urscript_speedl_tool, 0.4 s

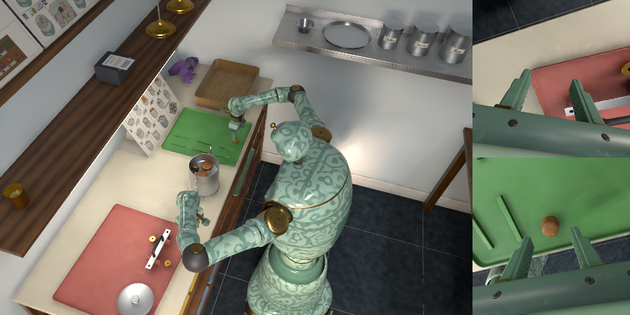R 53 1495 1464, 0 100 -1, 36 1 93, 52. L -139 1466 870, 0 100 -1, -73 -1 -69, 54. Base. Camera 1556, 3 75 66, 100 -4 0

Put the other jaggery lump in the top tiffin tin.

speedl(in_tool([0.003, 0.000, 0.040, 0.00, 0.00, 0.00]), a=5) # right
rq_move(147) # right
speedl(in_tool([0.000, 0.000, 0.000, 0.00, 0.00, 0.00]), a=5) # left
rq_move(130) # left
set_base([0.000, 0.000, 0.000])
